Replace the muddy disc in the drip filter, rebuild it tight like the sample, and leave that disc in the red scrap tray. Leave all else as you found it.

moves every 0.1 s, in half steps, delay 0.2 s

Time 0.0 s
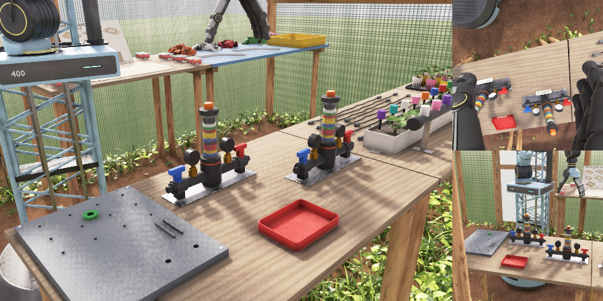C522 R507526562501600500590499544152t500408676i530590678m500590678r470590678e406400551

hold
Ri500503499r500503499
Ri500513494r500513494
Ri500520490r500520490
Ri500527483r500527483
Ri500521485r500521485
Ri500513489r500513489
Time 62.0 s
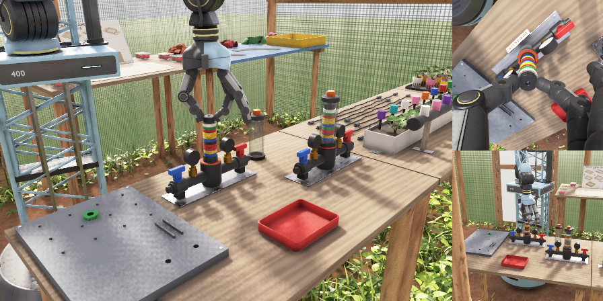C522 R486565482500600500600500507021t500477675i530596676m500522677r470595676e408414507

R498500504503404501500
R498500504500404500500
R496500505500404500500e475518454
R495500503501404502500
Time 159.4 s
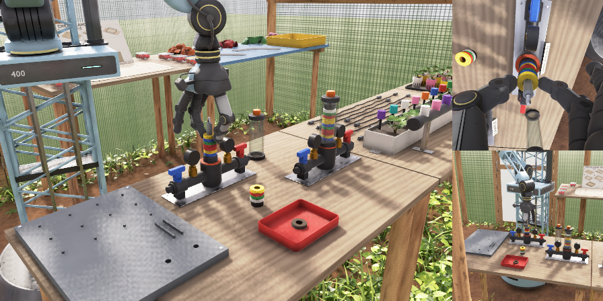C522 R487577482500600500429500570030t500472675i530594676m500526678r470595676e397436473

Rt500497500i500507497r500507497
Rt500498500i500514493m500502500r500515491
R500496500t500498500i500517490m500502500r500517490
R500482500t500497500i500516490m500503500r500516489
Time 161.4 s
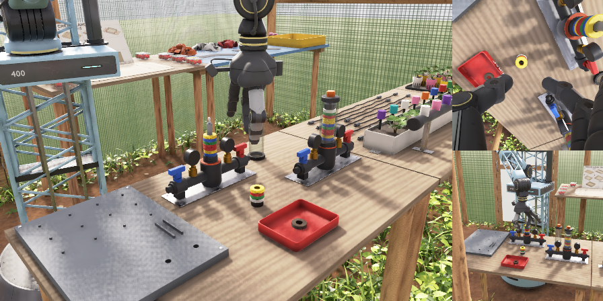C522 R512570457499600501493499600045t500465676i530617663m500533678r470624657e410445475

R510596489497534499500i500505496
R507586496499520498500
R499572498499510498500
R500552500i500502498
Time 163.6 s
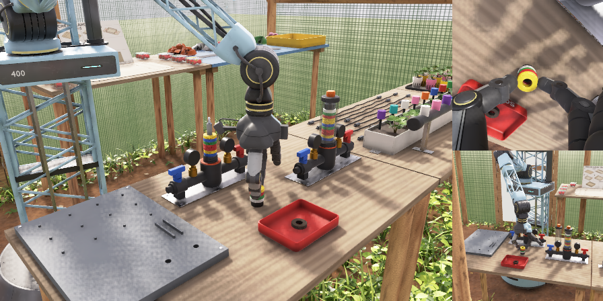C522 R515601455500600500525500597028t500473675i530619662m500524677r470621660e424463473

R498480501i500493505m500488497r500492506
R498460501500496500500r500492506
R497432502500486500500i500499501m500488496r500492505
R492408505500478500500
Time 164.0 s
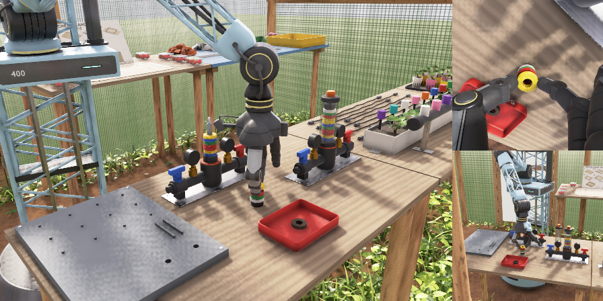C522 R515598455500600500525500597027t500473675i530608670m500524678r470612667e423462473

R490394511500466500500e458444501
R485390514501456502500r500495502
R482394517501452502500r500494503
R477400523501452502500r500494503
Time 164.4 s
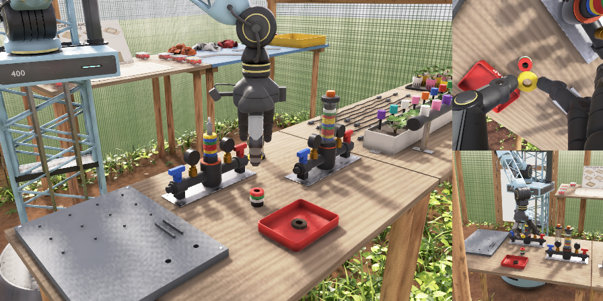C522 R513578457500600499504501600027t500473675i530608670m500524678r470604672e416451474

R465424535503452501500r500494503
R453454545503452501500
R437480558501452502500
R427496572501452502500
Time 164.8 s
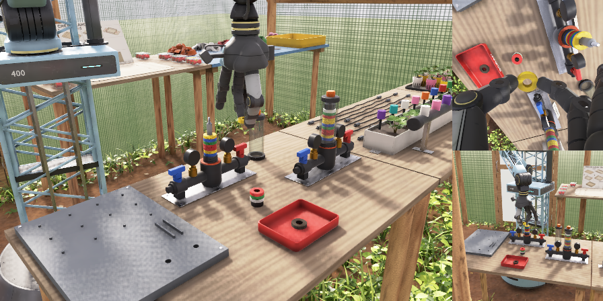C522 R507559463501600500467501595027t500473675i530608670m500524678r470597675e405439476

R426504573501454502500
R433506563503460501500e455474501
R456510543503472501500e471490495
R475516524501484502500e488502493
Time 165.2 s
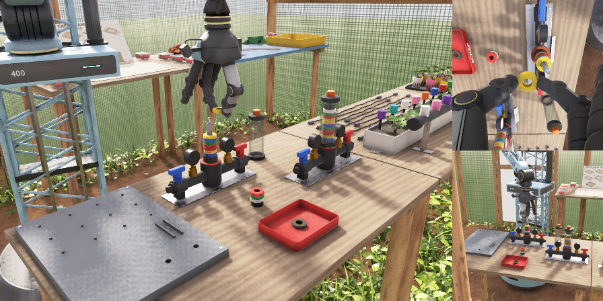C522 R491558477500600499436501577027t500473675i530608670m500524678r470596676e394429478

R492512510e498504494
Re501504497
hold
hold
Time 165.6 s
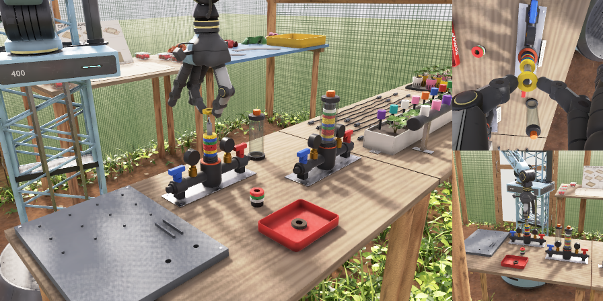C522 R487561482500600499428501570027t500473675i530608670m500524678r470595676e390427477

R500512500
R498524501
R500530500
R500528500
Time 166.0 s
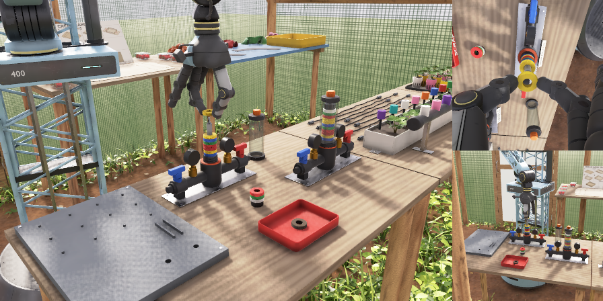C522 R487561482500600500429500570027t500473675i530608670m500524678r470595676e391428477

R500524500
R500520500
R500526500
R500536500
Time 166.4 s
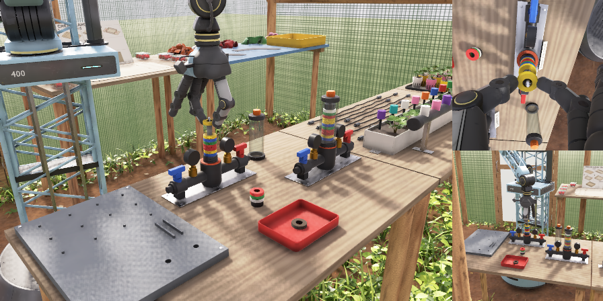C522 R487568482500600500429500570027t500473675i530608670m500524678r470595676e393431476

R500532500
R500518500
R500508500
hold
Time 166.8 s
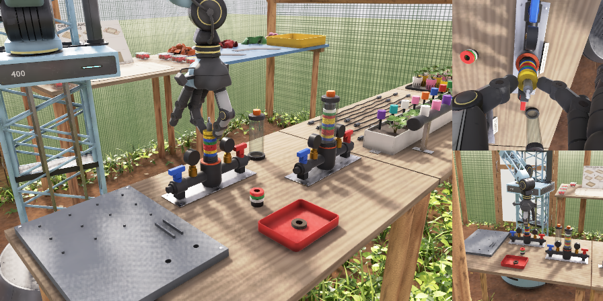C522 R487575482500600500429500570027t500473675i530608670m500524678r470595676e396434474

hold
R500500500
Rt500506498m500491497
R500500500t500502499m500497499
Rt500499500m500501500
hold
Rt500499500
Rt500499500m500501500
Rt500497500m500503500
Rt500495500m500504500
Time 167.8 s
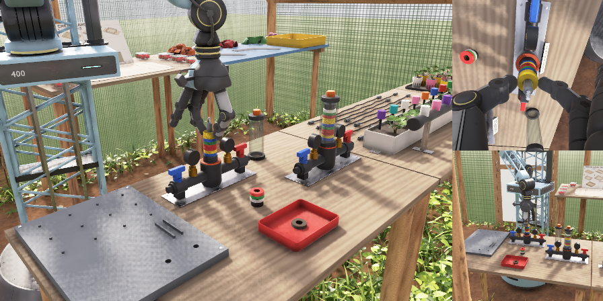C522 R487575482500600500429500570030t500472675i530608670m500526678r470595676e396434474

Rt500497500i500504497r500507497
Rt500498500i500509494m500502500r500517491
R500496500t500498500i500509493m500502500r500517490
R500482500t500497500i500508493m500503500r500513491
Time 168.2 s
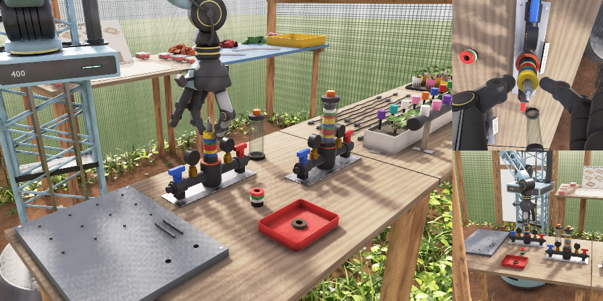C522 R487575482500600500429500570038t500468675i530609670m500529678r470597676e396434474

R498466501r500510492
R498450501i500505496r500511491
R501438497
R506436494502502499500i500506495r500505495
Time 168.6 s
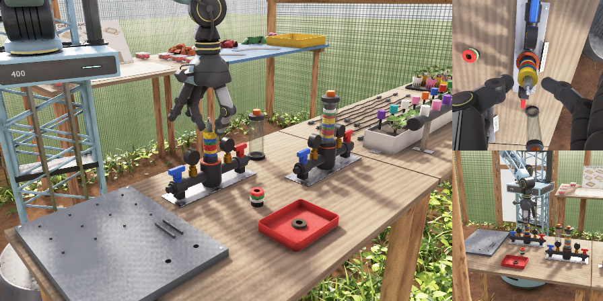C522 R487571482500600500429500570043t500466675i530615665m500532678r470616664e394432475

R511444488502508499500i500505496r500503498
R531464470501518502500i500505496
R553482449499528503500i500505496
R567500435500540500500i500505496
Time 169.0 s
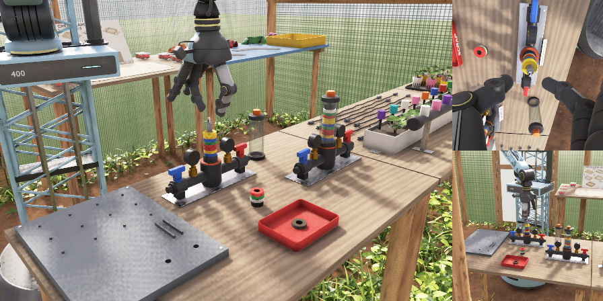C522 R488558481501600500431500572044t500465675i530618663m500533678r470624657e390427478

R570510432499546498500
R567522435497550499500
R561538441497550499500i500502498
R547564455499550498500
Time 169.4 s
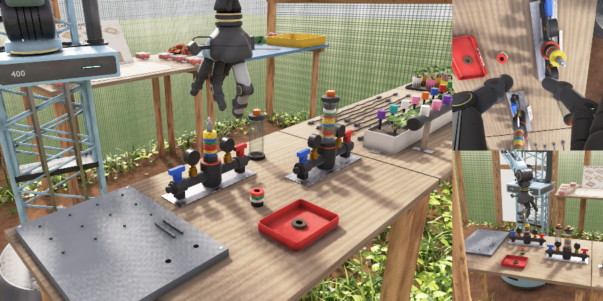C522 R501557468500600501453499588044t500465675i530623658m500533678r470625657e399434476

R530584469499550498500e547556488
R520598480497550499500e544554490
R516602485497548499500
R512600490497540499500
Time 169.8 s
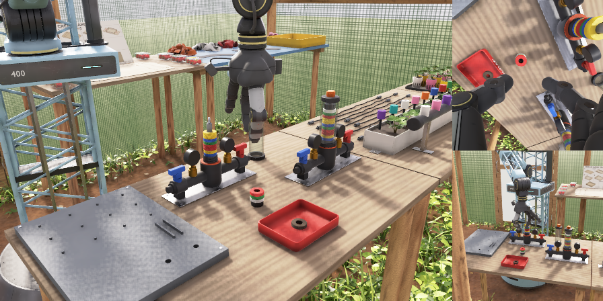C522 R512569458499600501490499599044t500465675i530623659m500533678r470625657e411446475

R506596491499532498500
R504584495499520498500
R502572499499508498500
R501552502499502498500
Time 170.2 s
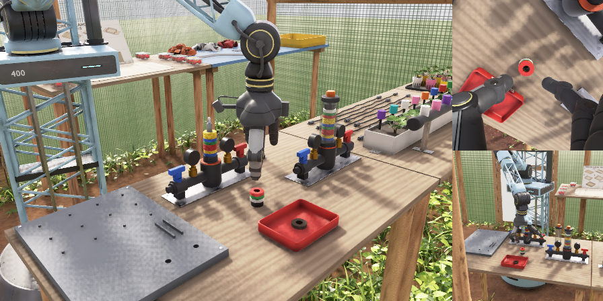C522 R515591455499600501521499598044t500465675i530623659m500533678r470625657e420458473

R499532498
R497514499
hold
hold
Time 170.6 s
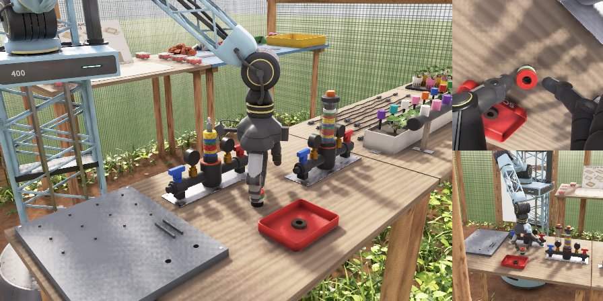C522 R515603455500600501525500597044t500465675i530623659m500533678r470625657e424465473

hold
Rt500501500i500502498m500499500
R500500500t500504500m500495500
Rt500508500m500492500
Rt500500501m500499500
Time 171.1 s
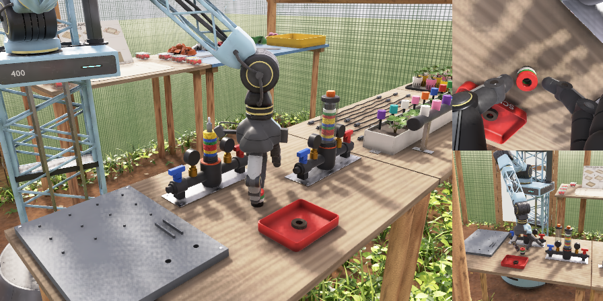C522 R515603455500600500525500597044t500465675i530623659m500533678r470625657e424465473

Rt500503500i500501499m500495499r500498502
Rt500501500i500503497m500499500r500499500
Rt500505500i500503497m500496500
Rt500505500m500497501r500501499
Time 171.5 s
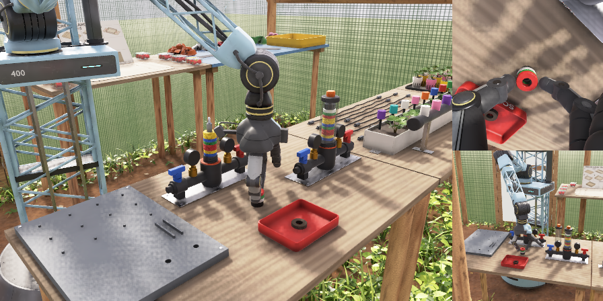C522 R515603455500600500525500597034t500470676i530621660m500527677r470624657e424465472

Rt500501500m500499500
Rt500502499i500502498m500495498r500503497
Rt500505498i500498501m500489496r500498502
Rt500508497i500494505m500488496r500493505
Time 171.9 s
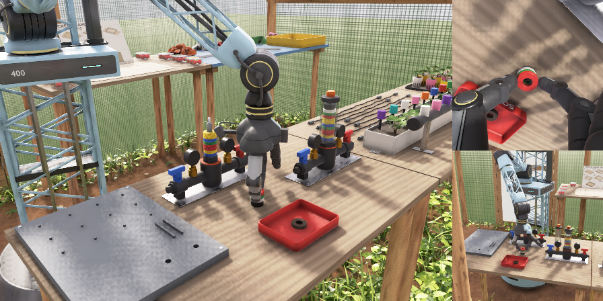C522 R515603455500600500525500597030t500472676i530621660m500526678r470622660e424465472

Ri500493505r500492506
Rt500508498i500495504m500488497r500492506
R500496500i500496503r500492505
R500482500i500494504r500492505
